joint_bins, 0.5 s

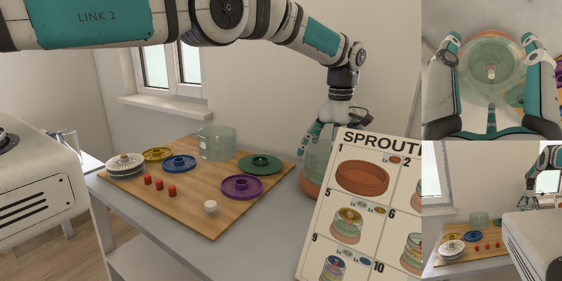R joints 14 78 32 0 71 -104, 786 -185 126, 0 0 -100, 0 100 0, 158, tips 0 -90 147, 84 -28 147, 52 71 148, -53 72 147, -85 -27 147. Torso joints 734. Base. Camera 81 -386 434, 67 64 -36, 67 -74 -6

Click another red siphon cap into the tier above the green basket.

127 105 148 128 130 129 255 128 128 128 129 128 128 128 129 128 128 128 128 128 128 127 128 128 128 128
